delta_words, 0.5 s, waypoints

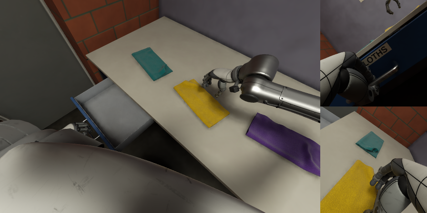R 243 498 403, 0 100 1, -53 -1 85, 54, tips 13 16 134, 25 86 136, 7 86 136, -11 86 131. L -402 713 276, 38 85 37, -60 53 -60, 0, tips 19 -50 131, 21 -59 135, 6 -55 133, -11 -58 132. Base. Head 22 58. Camera 1431, 0 85 53, 100 0 0

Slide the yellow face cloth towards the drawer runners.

R left 6 down 15 away 4 open 3t500498500i500502500m500502500r500502500 L left 1 up 1 near 1 tipaway 0t502477488i500519492m500503498r500505498
